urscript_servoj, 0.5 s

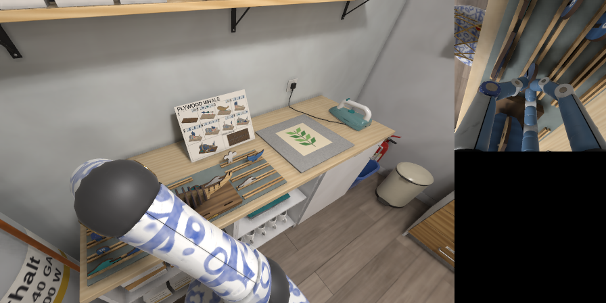R joints -53 34 -26 105 20 46 16, 447 245 73, 0 0 -100, 100 -1 0, 0, tips 0 -11 145, 5 4 145, -5 4 145. Torso joints 521. Base. Camera 13 110 731, 64 -36 -68, -50 -87 0
servoj([-0.9199, 0.5878, -0.4622, 1.8258, 0.3525, 0.8075, 0.2849])
rq_move(255)
set_thumb([0.000, -0.011, 0.145])
set_index([0.005, 0.004, 0.145])
set_middle([-0.005, 0.004, 0.145])
set_torso([0.521])
set_base([0.000, 0.000, 0.0000])

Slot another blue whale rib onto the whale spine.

servoj([-0.8558, 0.3811, -0.4465, 1.8124, 0.1917, 0.9925, -0.0148])
rq_move(185)
set_thumb([0.000, 0.018, 0.124])
set_index([-0.027, -0.016, 0.112])
set_middle([0.029, -0.017, 0.109])
